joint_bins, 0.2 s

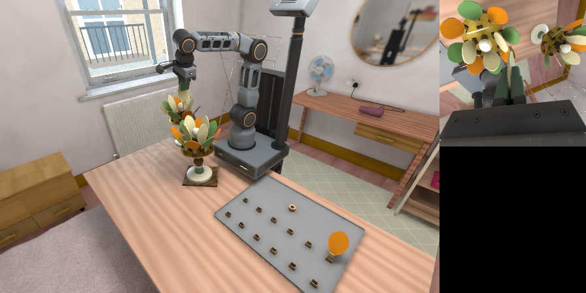R joints 11 -14 100 -17 95 -8, 332 -110 1290, -8 -28 -96, -7 -96 28, 2. Torso joints 533. Base. Camera 859 657 1573, -58 -61 -54, -72 70 -1

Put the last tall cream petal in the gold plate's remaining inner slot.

160 131 127 130 125 126 8 128 128 128 128
